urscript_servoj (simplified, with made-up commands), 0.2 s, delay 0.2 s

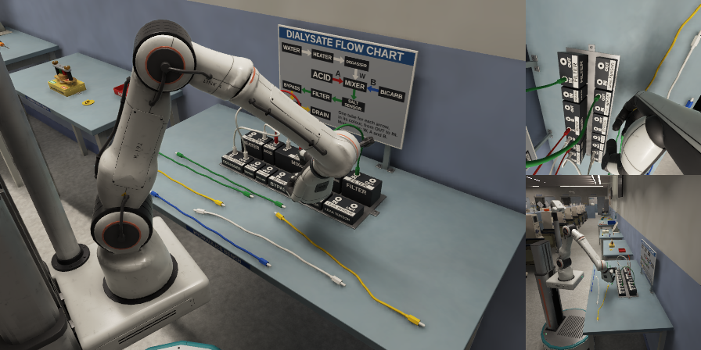R joints 22 17 116 26 75 32, 569 41 159, 23 95 -19, -5 -19 -98, 9, tips 25 45 155, 25 89 157, 9 62 105, -14 57 94, -30 56 84. Torso joints 524. Base. Camera -56 -736 836, 44 69 -57, 82 -57 -5
servoj([0.3841, 0.3020, 2.0313, 0.4596, 1.3115, 0.5556])
rq_move(238)
set_thumb([0.025, 0.045, 0.155])
set_index([0.025, 0.089, 0.157])
set_middle([0.009, 0.062, 0.105])
set_ring([-0.014, 0.057, 0.094])
set_little([-0.030, 0.056, 0.084])
set_torso([0.524])
set_base([0.000, 0.000, 0.0000])

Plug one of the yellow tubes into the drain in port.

servoj([0.3839, 0.3034, 2.0305, 0.4599, 1.3120, 0.5556])
set_thumb([0.024, 0.045, 0.154])
set_index([0.025, 0.088, 0.156])
set_ring([-0.014, 0.058, 0.094])
set_base([-0.065, -0.017, 0.0001])
